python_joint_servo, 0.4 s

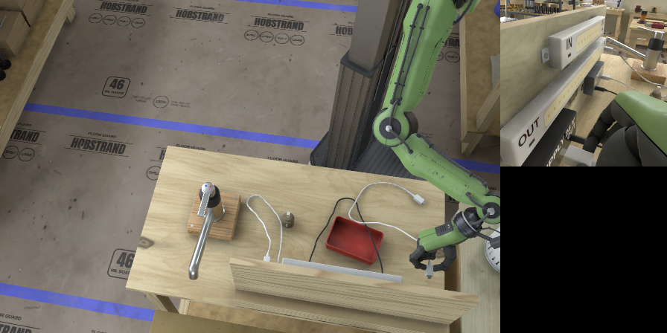R joints 7 45 81 -106 148, 367 -605 143, 23 -43 -87, -87 -48 1, 5, tips 18 33 107, 18 59 108, 7 45 63, -10 43 55. Torso joints 878. Base. Camera 288 -1147 1393, -31 37 -88, 80 59 -4
arm.servo_j([0.118, 0.778, 1.416, -1.854, 2.579])
arm.gripper.move(0.005)
arm.move_thumb(0.018, 0.033, 0.107)
arm.move_index(0.018, 0.059, 0.108)
arm.move_middle(0.007, 0.045, 0.063)
arm.move_ring(-0.010, 0.043, 0.055)
torso.move(0.878)
base.move(0.000, 0.000, 0.000)

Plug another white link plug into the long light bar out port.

arm.servo_j([0.163, 0.786, 1.334, -1.804, 2.494])
arm.gripper.move(0.000)
arm.move_thumb(0.019, 0.043, 0.102)
arm.move_index(0.020, 0.048, 0.101)
arm.move_middle(0.007, 0.045, 0.062)
arm.move_ring(-0.010, 0.043, 0.056)
